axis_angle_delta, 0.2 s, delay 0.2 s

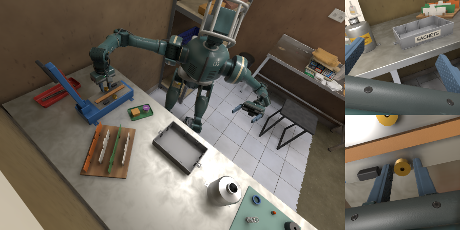R 428 -500 889, 0 0 -100, 89 -46 0, 33. L 382 272 946, 75 -66 -6, -62 -66 -42, 110. Base. Camera 982 -134 1585, -59 3 -81, -21 96 19

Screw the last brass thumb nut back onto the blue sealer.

right position: 0.0 0.0 0.0; rotation: 0.00 0.00 1.00 52.5
left position: 0.0 0.0 0.0
base: 0.0 0.0 0.0
